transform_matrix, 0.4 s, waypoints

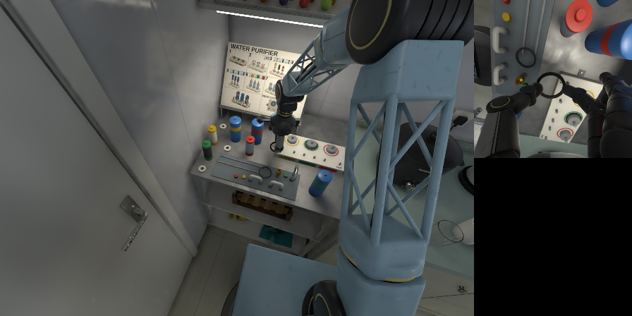R 658 206 935, 1 0 -100, 99 15 1, 36, tips 0 -32 176, 30 94 176, 0 28 178, -30 94 176. Base. Camera 11 222 1674, 57 15 -81, 25 -97 0
matrix: -0.146 0.989 0.006 0.658 0.989 0.146 -0.001 0.206 -0.002 0.006 -1.000 0.935; gripper: 0.036; thumb: 0.000 -0.032 0.176; index: 0.030 0.094 0.176; middle: 0.000 0.028 0.178; ring: -0.030 0.094 0.176
base: 0.000 0.000 0.000

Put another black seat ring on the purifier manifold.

matrix: -0.618 0.786 0.006 0.697 0.786 0.618 0.001 0.175 -0.003 0.006 -1.000 0.955; gripper: 0.021; thumb: 0.000 -0.025 0.174; middle: 0.000 0.017 0.175
base: 0.001 0.000 0.000
